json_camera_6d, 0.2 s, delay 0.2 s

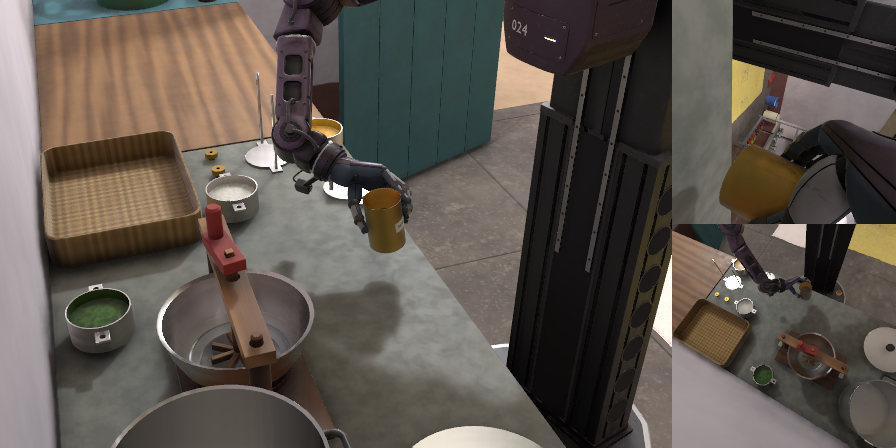R 77 -6 1269, 32 84 -43, 94 -24 23, 52, tips 15 6 105, 17 71 106, 3 70 105, -11 68 102, -22 73 92. Base. Camera 782, -1 -84 -55
{"arm": {"position": [0.077, -0.006, 1.269], "rotation": [-0.087, 0.477, 0.875, 0.943, -0.244, 0.226], "gripper": 0.052, "thumb": [0.015, 0.006, 0.105], "index": [0.017, 0.071, 0.106], "middle": [0.003, 0.070, 0.105], "ring": [-0.011, 0.068, 0.102], "little": [-0.022, 0.073, 0.092]}, "base": [0.000, 0.000, 0.000]}

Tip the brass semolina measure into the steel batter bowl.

{"arm": {"position": [0.061, 0.007, 1.213], "rotation": [0.177, 0.472, 0.864, 0.970, -0.230, -0.073], "gripper": 0.037, "thumb": [0.014, 0.030, 0.102], "index": [0.017, 0.058, 0.105], "middle": [0.004, 0.064, 0.104], "ring": [-0.010, 0.066, 0.102], "little": [-0.023, 0.076, 0.091]}, "base": [0.000, 0.000, 0.000]}
